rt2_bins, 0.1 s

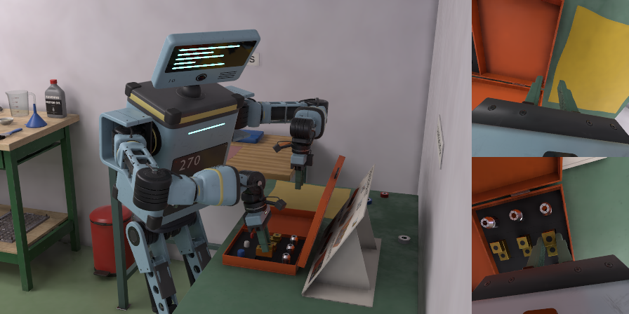R 470 -87 944, 23 11 -97, 43 -90 0, 22. L 337 260 1011, 0 -1 -100, -41 91 0, 31. Base. Camera 1430 -1284 1739, -64 70 -32, 74 67 0

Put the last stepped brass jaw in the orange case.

0 128 128 127 128 128 128 224 128 128 128 128 128 128 183 128 128 128
